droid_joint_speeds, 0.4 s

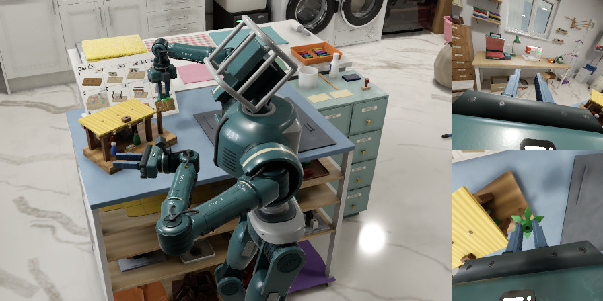R joints 83 107 -77 90 -88 97 55, 259 -638 211, 0 0 -100, -95 -31 0, 21. L joints 84 28 -91 137 -7 -94 -92, 455 13 344, 97 -26 0, -26 -97 -1, 30. Torso joints 475. Base. Camera 412 1327 1225, -17 -82 -55, -98 21 0

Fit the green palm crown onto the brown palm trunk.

[0.00, 0.00, 0.00, 0.02, 0.00, -0.02, 0.05, 1.00, 0.00, 0.00, 0.00, 0.00, 0.00, 0.00, 0.00, 0.72, -0.001, 0.000, 0.000, 0.000]
